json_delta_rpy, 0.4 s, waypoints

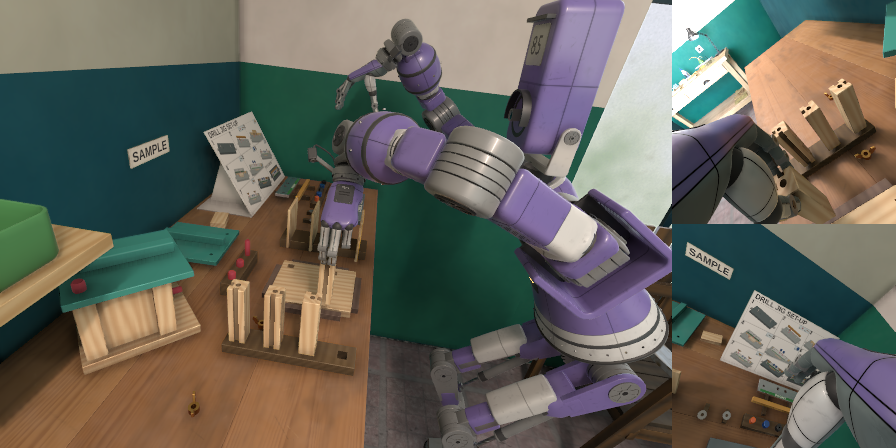R 528 -303 366, 0 0 -100, 97 -26 0, 96, tips 15 -12 123, 21 106 124, 4 106 125, -13 107 122. L 518 179 162, -1 -1 -100, 0 -100 1, 23, tips 15 -29 124, 23 -67 125, 6 -67 125, -10 -42 56. Base. Camera 472 753 516, 6 -89 -45, -99 -12 11

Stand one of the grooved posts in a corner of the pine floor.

{"right": {"position": {"x": 0.0, "y": -0.2, "z": -0.1}, "rotation": {"roll": 0.1, "pitch": 0.0, "yaw": 0.0}}, "left": {"position": {"x": 72.5, "y": -100.2, "z": -5.5}, "rotation": {"roll": -0.1, "pitch": -0.3, "yaw": -0.1}, "grip": 0.09, "thumb": {"thumb_x": 4.7, "thumb_y": -37.2, "thumb_z": -17.1}, "index": {"index_x": -2.3, "index_y": 20.4, "index_z": -7.0}, "middle": {"middle_x": -0.7, "middle_y": 18.0, "middle_z": -7.5}, "ring": {"ring_x": 0.0, "ring_y": 0.0, "ring_z": -0.1}}, "base": {"forward": 0.0, "left": 0.1, "turn_left": 0.0}}
